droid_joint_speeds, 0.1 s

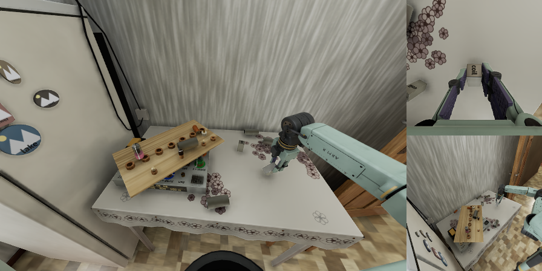R joints 70 103 -88 106 -85 82 95, 731 -142 79, 16 -5 -99, -84 -52 -12, 31. Torso joints 573. Base. Head 20 38. Camera 237 30 565, 74 27 -62, 34 -94 0

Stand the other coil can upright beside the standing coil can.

[-0.16, 0.13, -0.11, 0.10, -0.51, -0.18, -0.12, 0.83, 0.000, 0.000, 0.000, 0.00, 0.00, 0.00]
